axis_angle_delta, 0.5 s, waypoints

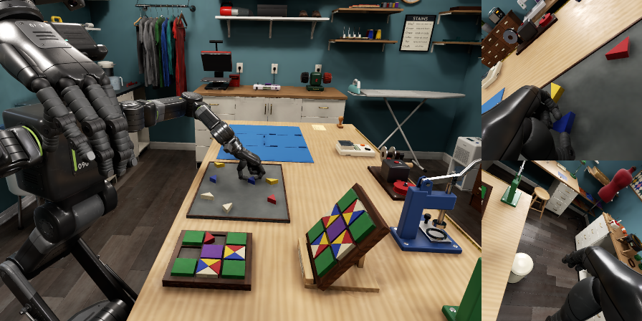R 556 -397 418, 0 0 -100, 100 0 0, 96, tips 15 -12 123, 21 106 124, 4 106 125, -13 107 122, -28 104 102. L 434 416 16, 4 2 -100, -89 -45 -5, 11, tips 18 -27 107, 17 -64 108, 6 -44 71, -10 -40 63, -21 -39 57. Camera 854 -631 540, -38 85 -36, 91 41 2

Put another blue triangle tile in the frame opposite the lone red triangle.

right position: 0.0 0.0 0.0; rotation: 0.96 0.29 0.00 0.1
left position: 1.0 -5.2 4.3; rotation: -0.06 -0.22 -0.97 0.5; gripper: 0.8; thumb: 0.0 -0.2 -0.1; index: 0.0 0.3 -0.1; middle: 0.0 0.0 -0.2; ring: 0.0 0.0 -0.1; little: 0.0 -0.1 -0.2
